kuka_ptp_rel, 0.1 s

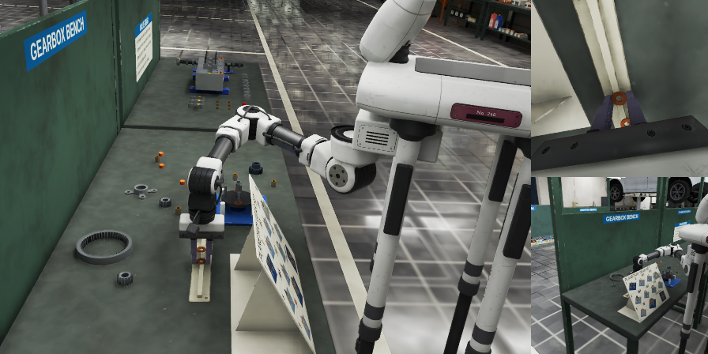R joints 30 97 -94 125 -87 83 -15, 574 213 25, 0 0 -100, 94 34 0, 24. Torso joints 633. Base. Camera 149 1295 786, 22 -89 -41, -96 -27 7

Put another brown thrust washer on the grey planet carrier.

PTP_REL {A1 0.35, A2 0.86, A3 1.55, A4 0.09, A5 1.58, A6 0.76, A7 0.28}
GRIP(18.4)
